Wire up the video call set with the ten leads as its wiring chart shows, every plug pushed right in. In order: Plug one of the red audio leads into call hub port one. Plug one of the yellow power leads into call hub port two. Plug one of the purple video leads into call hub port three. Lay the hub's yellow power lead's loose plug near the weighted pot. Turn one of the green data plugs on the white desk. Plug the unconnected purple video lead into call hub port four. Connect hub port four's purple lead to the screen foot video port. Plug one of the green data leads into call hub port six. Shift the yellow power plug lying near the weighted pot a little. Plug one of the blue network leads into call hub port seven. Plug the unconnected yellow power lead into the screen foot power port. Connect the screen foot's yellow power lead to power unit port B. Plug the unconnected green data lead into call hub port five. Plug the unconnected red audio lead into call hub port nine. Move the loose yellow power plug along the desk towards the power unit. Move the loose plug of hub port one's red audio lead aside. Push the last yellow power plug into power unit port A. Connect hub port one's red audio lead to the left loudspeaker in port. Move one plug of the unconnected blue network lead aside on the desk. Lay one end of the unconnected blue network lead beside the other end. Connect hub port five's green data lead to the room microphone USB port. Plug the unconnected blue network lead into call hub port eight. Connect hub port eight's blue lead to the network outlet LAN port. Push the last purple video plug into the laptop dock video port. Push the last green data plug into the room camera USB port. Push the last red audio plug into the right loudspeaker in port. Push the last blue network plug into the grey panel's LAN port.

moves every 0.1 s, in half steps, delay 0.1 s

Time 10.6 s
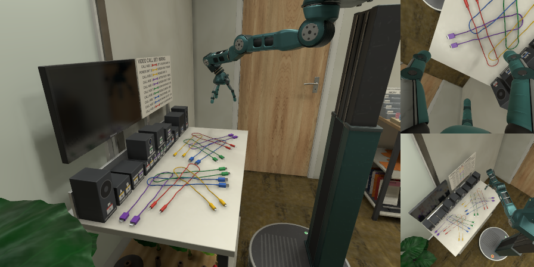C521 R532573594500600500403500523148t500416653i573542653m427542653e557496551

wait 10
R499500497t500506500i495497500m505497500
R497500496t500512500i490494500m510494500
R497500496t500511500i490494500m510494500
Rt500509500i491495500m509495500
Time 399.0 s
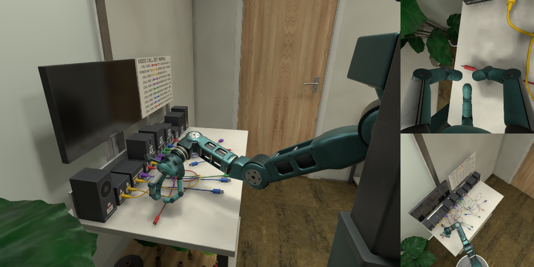C521 R465619406465582454549558565022t500481637i517510637m483510637e546591404

hold
hold
hold
hold
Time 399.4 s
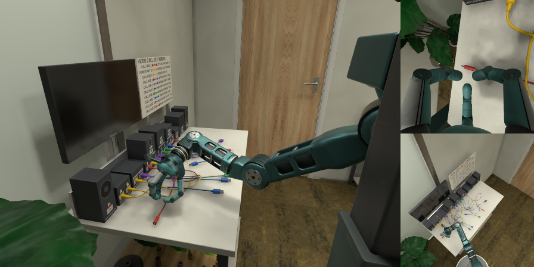C521 R465619405465582454550558565022t500481637i517510637m483510637e546591404

R500512500
R501524498
R501530498
R500530500499498502500
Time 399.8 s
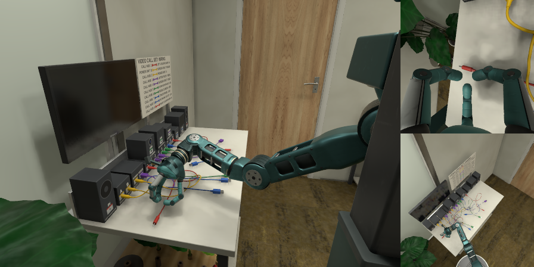C521 R465623405465582454550558565022t500481637i517510637m483510637e547592404

R502518501
R502506501500500500500
hold
hold
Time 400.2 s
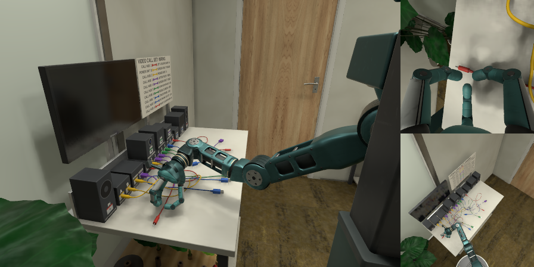C521 R465626405465581453549558565022t500481637i517510637m483510637e547592404

R493508492
R489516483500502500500
R486524479
R487530482501502498500
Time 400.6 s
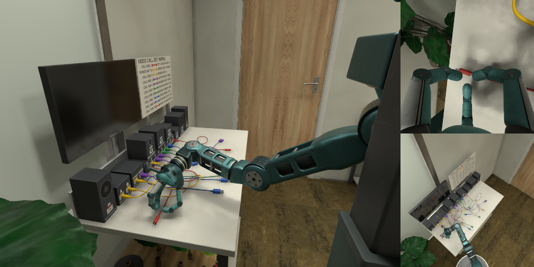C521 R464628403465581454549558565022t500481637i517510637m483510637e546592403

R492524489
R497516496t500503500i497499500m503498500
R500510500t500505500i496497500m505497500
R499504502t500505500i495497500
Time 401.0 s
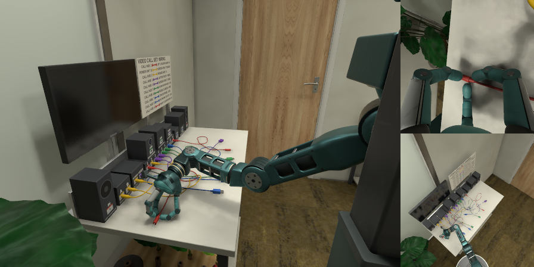C521 R462633401465582454550558564019t500482637i516509637m485509637e546593401

Rt500505500i495497500m505497500
Rt500504500i495497500m505497500
Rt500505500i499500500m505497500
Rt500505500m500500499
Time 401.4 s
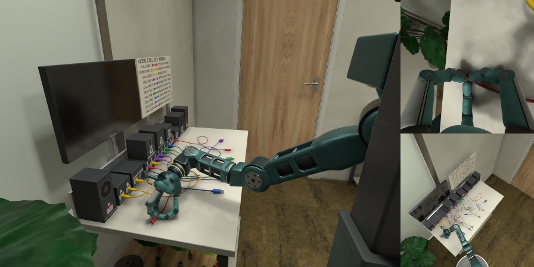C521 R462634401465582454550558565007t500489637i511506638m489506638e545592402

R501502498t500502498i495497496m504498496
Rt500502497i493496495m506497495
Ri492495495m506496496
Rt500502499i491495494m507496496
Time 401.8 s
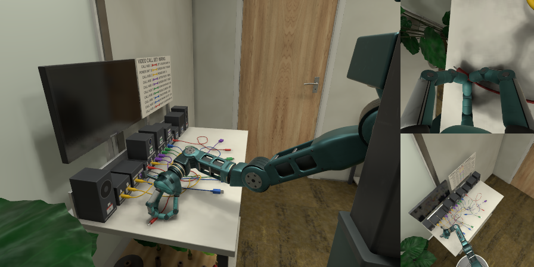C521 R462634401465582454550558565005t500492635i511507637m490506636e545592401

Rt500502499
Rt500503499i491495494m508495495
R500500500i490494493m509495494
R500494500
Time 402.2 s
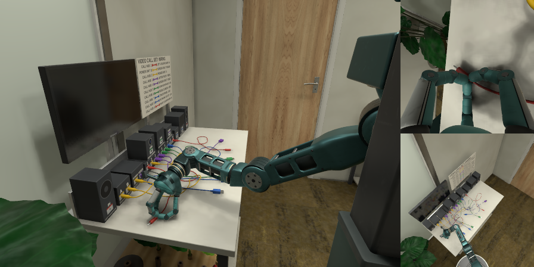C521 R462634401465582454550558565002t500494634i510506637m491505637e545592401

R500482500t500503499i490494493m510494493
R500468500499502502500t500503498i489494492m511494492
R499456506499506502500t500504498i489493491m512493491
R500458522500516500500t500504497i488493490
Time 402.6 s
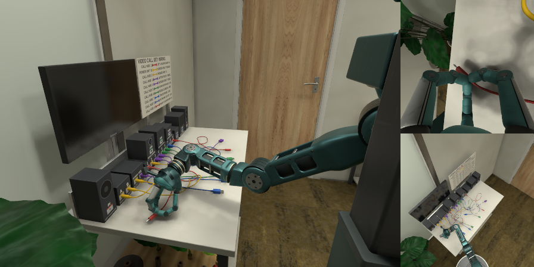C521 R462629401464581454551558564001t500494634i509505637m491505637e546593401

R502466539500528500500t500505497i487493490m513492490
R503476555500540500500i486492489m514492489
R502484566500548500500t500506496i486492488m515492488
R504488567500548500500i485491487m515491487
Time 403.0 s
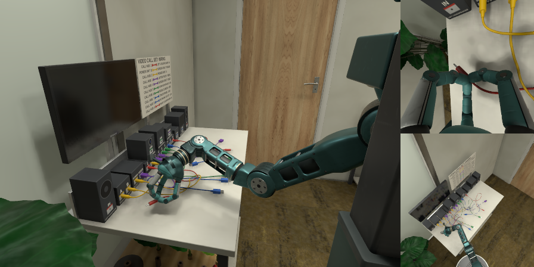C521 R462622412454582465565558550001t500494634i509505638m491505638e550597401

R504490563500546500500t500507495m516491486
R501492546502534501500i484491486m517490486
R500494531501522503500t500508495i483490485m517490485
R501498516500512500500t500508494m518490484
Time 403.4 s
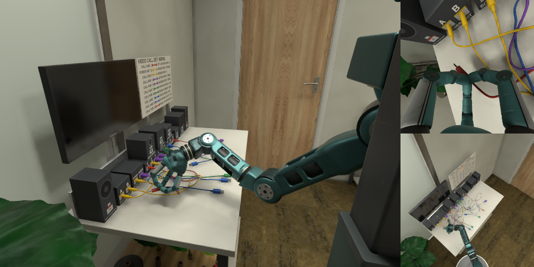C521 R463620424446582479576558529001t500495634i509505638m491505638e556602400

R500500504500504500500t500509494i482489484
Rt500509493i481489483m519489483
hold
hold
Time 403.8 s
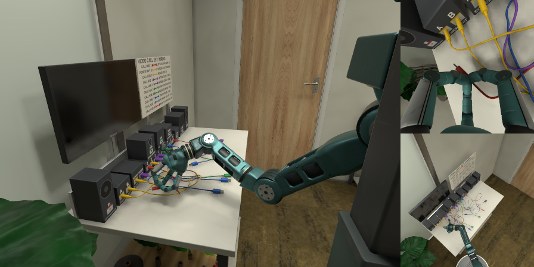C521 R462620425445581481577558526000t500495634i509505638m491505638e556603400

B499500500
B491500500
B476500500
R500498496 B461500501
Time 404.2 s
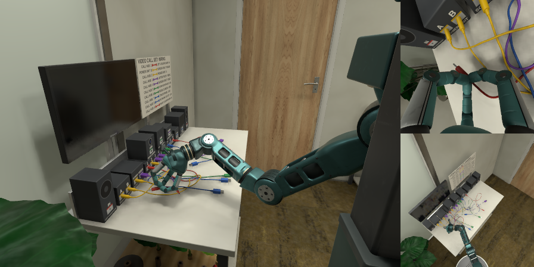C521 R462620423445581481577558526000t500495634i509505638m491505638e556603399

B452500502
B451500502
B457500501
B469500501
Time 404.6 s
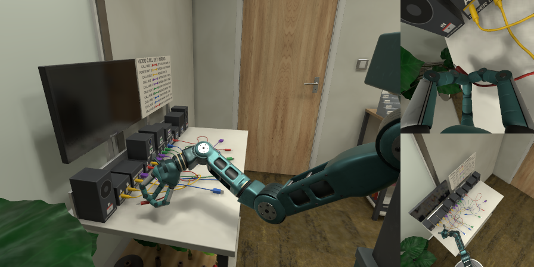C521 R457620402445581481577558527000t500495634i509505638m491505638e551603380

B485500500
hold
hold
hold
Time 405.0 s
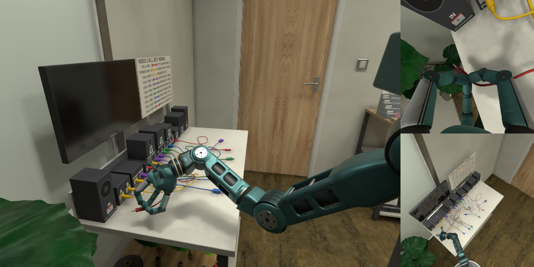C521 R456620396445581481577558527000t500495634i509505638m491505638e549603372

hold
hold
hold
hold
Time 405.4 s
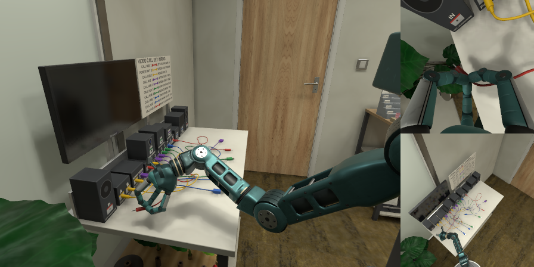C521 R456620397445581481577558527000t500495634i509505638m491505638e550603372

hold
hold
R498502499500506500500
R495504502499514502500
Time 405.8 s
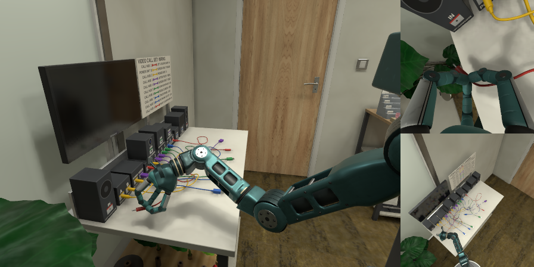C521 R456620397445581481577558526000t500495634i509505638m491505638e550603372

R489506503501526503500
R485508503501536503500
R481510502500542504500
R480510503500546504500
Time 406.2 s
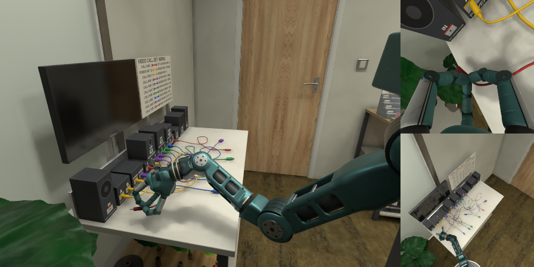C521 R453621398441580493580559509000t500495634i509505638m491505638e551606367

R480512503500546504500
R478512504500540504500
R470514505501532503500
R462516508501524503500
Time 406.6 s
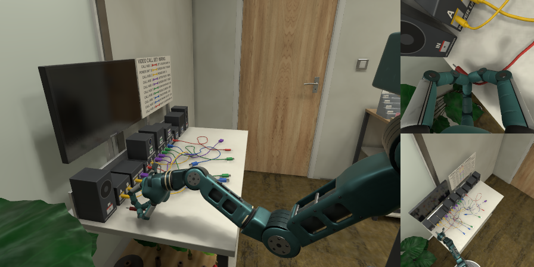C521 R448624400439579512577562484000t500495634i509505638m491505638e552610360

R457516509
R457514509502504501500
R467508508
R480504503
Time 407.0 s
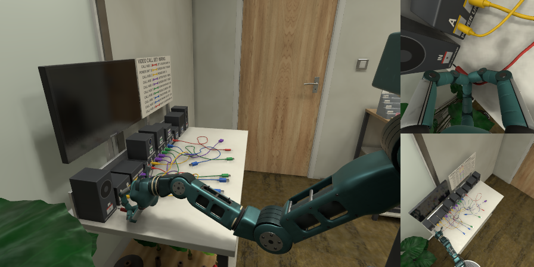C521 R439627402440578517575563478000t500495634i509505638m491505638e546606359

R491502500
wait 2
R500500500
R499500502
R491496504500498500500
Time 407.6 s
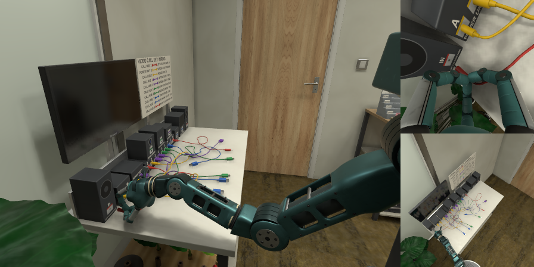C521 R437628402440578517575563478000t500495634i509505638m491505638e544604360

R483494507
R486496506
R490498502
R494502499
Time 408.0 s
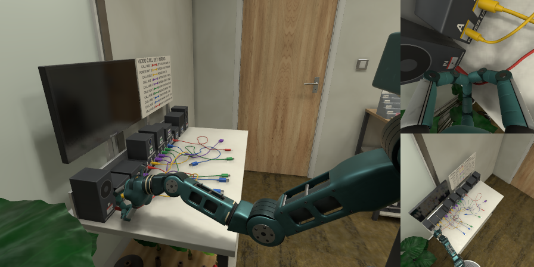C521 R434627404440578517575563479000t500495634i509505638m491505638e541602361

R495504497
R496504498
R496502498
R493500501
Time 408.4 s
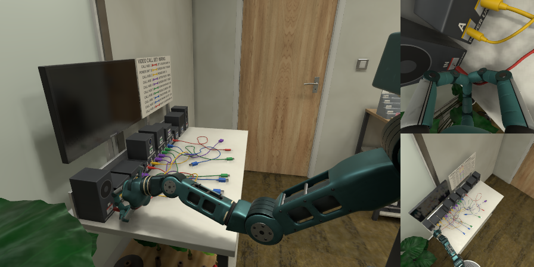C521 R433628403440578517575563479000t500495634i509505638m491505638e540601361

R492498503
R496496503
R499496502500500500500
hold
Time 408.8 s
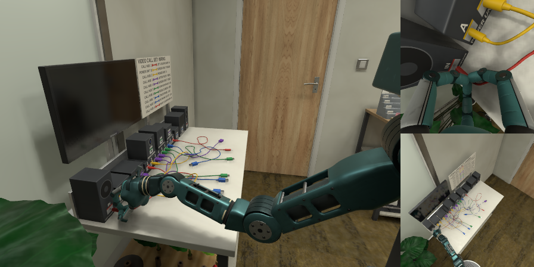C521 R432628404440578517575563479000t500495634i509505638m491505638e539600361

hold
Rt500511492i479488480m522488480
Rt500511491i479488479m522487479
R497500501t500512491i478488479
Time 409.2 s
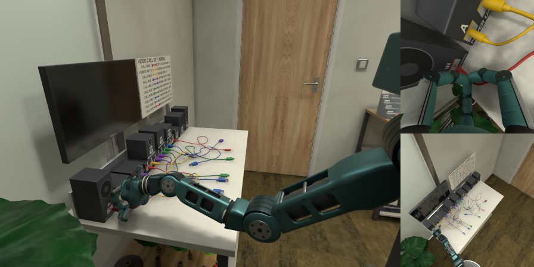C521 R432628404440578517575562479000t500495634i509505638m491505638e539600362

R495500502
R490498502
R487498503
R485500503
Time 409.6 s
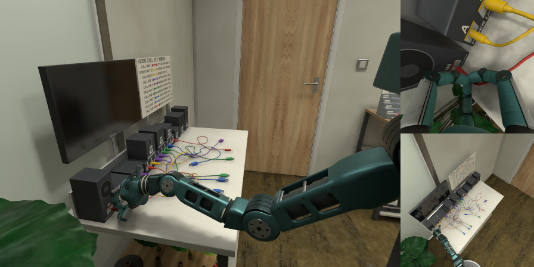C521 R431628404440578517575562479000t500495634i509505638m491505638e539599362

R485498503
R483498503
R480498503
R480498503
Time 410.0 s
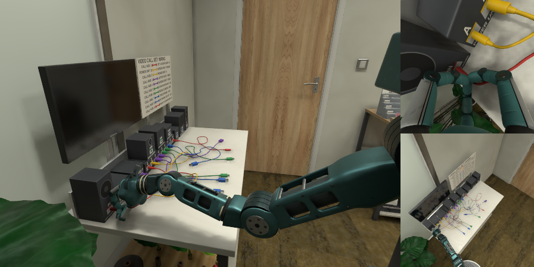C521 R430628404440578517575562479000t500496634i509505638m491505638e537597362

hold
hold
R495498502
R499498502t500505494i484491485m516491485
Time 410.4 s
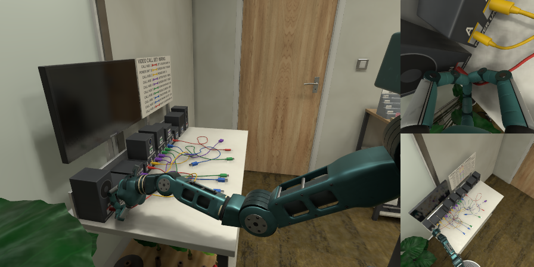C521 R430628404440578516575562479000t500496634i509505638m491505638e536596363

R500500500t500494500i497498494m503498494
Rt500486503i506504498m494504498
R500498500t500487503i508505499m492505499
Rt500489503i508505500m492505500
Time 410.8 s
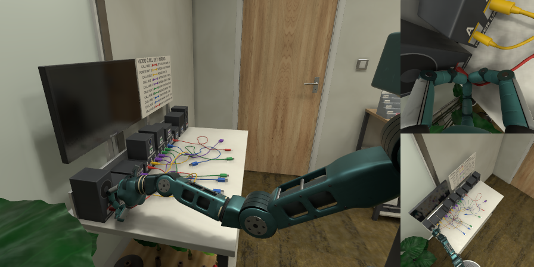C521 R429628404440578517575563479010t500487635i511507636m489506635e537597362

Rt500497501i504502501m496502501
Rt500499500
R503496499t500499500i499500500
R507490499
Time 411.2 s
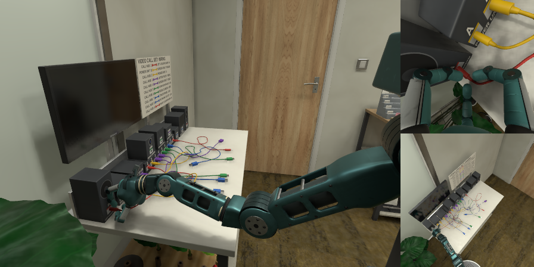C521 R430627404440578517575563479022t500482636i517510637m483510637e537597362

R520480497m501500500
R535472493
R553466489
R566462484
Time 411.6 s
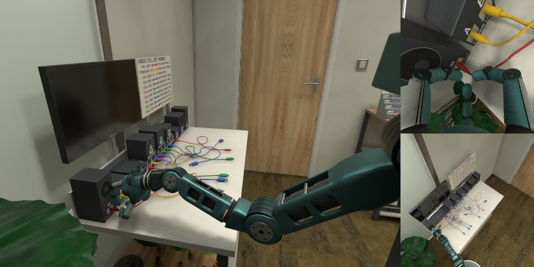C521 R435622403440578517575563479022t500481636i516510636m484510637e540601361

R571462484
R568464485
R551474488
R533484492
